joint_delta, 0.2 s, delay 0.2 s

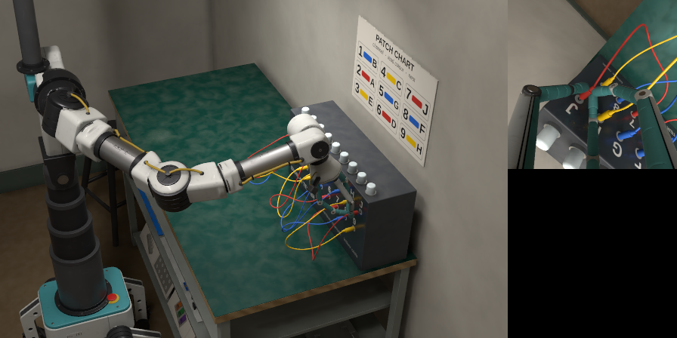R joints 73 63 -55 65 -114 78 76, 698 -555 198, 40 -14 -90, -17 96 -23, 5, tips 0 -13 198, 2 5 196, -7 5 198. Torso joints 365. Base. Camera -79 -1931 1489, 28 76 -59, 94 -35 0

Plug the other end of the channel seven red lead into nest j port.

R501481523425553499452511t500521492i481485489m522485488 B500500500
